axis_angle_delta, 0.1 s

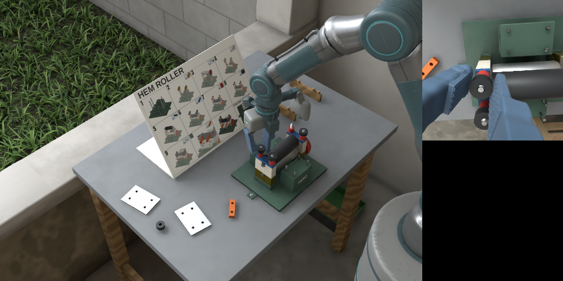R 520 112 151, 0 -1 -100, -25 -97 1, 25. Base. Camera -177 817 1189, 56 -42 -72, -62 -78 -3

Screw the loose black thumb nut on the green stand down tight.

position: -0.6 0.4 0.1; rotation: 0.01 0.00 -1.00 30.9; gripper: 0.0
base: 0.0 0.0 0.0
